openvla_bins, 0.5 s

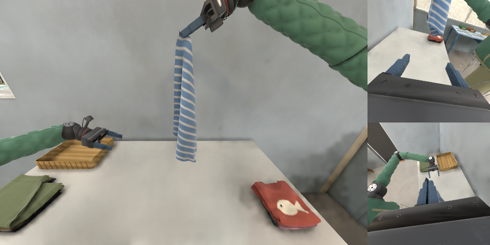R 5 -294 403, -85 48 23, 0 -43 90, 2. L -343 94 610, 96 26 11, -2 43 -90, 92. Base. Head 0 25. Camera 1459, 0 -90 -43

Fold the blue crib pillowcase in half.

128 128 129 128 128 128 0 196 100 154 124 168 118 170 128 128 128 128 128
